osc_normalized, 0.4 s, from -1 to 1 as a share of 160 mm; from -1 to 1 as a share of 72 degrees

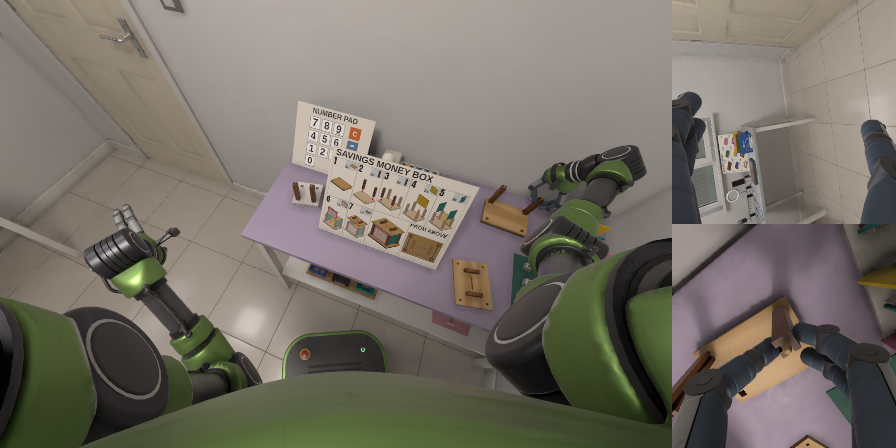R 531 -718 101, -3 -9 -100, -82 -57 7, 12, tips 0 -11 146, 12 16 148, -12 21 146. L 446 487 201, 72 53 -44, -36 -26 -90, 126, tips 0 75 145, 12 -74 147, -12 -74 147. Base. Head -4 61. Camera 99 -7 806, 49 -3 -87, -7 -100 0

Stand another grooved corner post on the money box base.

[0.000, 0.000, -0.005, 0.000, 0.000, 0.000, 0.86, 0.000, -0.041, 0.010, 0.000, 0.008, 0.000, 0.000, 0.000, 0.000, 0.000, 0.000, 0.000, 0.000, 0.000, 0.000, -1.00, 0.000, 0.000, 0.000, 0.000, 0.000, 0.000, 0.000, 0.000, 0.000, 0.000, 0.000, 0.000, 0.000, 0.000]
